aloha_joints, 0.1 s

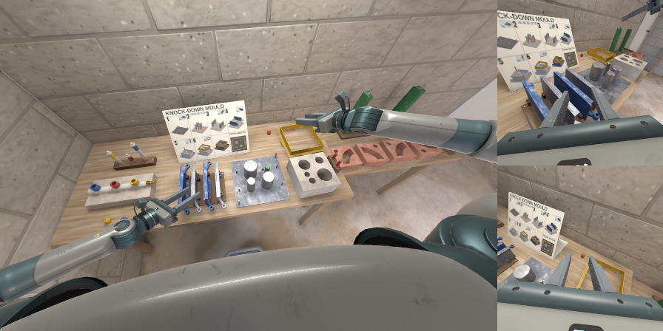R joints 66 74 -88 120 32 -29 -129, 641 -331 1119, 74 35 -57, 42 -91 0, 43. L joints 9 64 -63 124 -37 -14 -84, 441 185 955, 62 -66 -43, -61 -75 28, 56. Torso joints 906. Base. Head -9 57. Camera 123 -11 1617, 53 -8 -84, -15 -99 0
[0.162, 1.126, -1.105, 2.157, -0.637, -0.249, -1.465, 0.43, 1.151, 1.288, -1.528, 2.099, 0.562, -0.514, -2.246, 0.34, 0.906, 0.000, 0.000, 0.000, -0.152, 0.998]

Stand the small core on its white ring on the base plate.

[-0.171, 1.217, -0.809, 2.181, -0.844, -0.257, -1.284, 0.43, 1.151, 1.287, -1.528, 2.098, 0.562, -0.516, -2.246, 0.34, 0.906, 0.000, 0.000, 0.000, -0.150, 0.997]
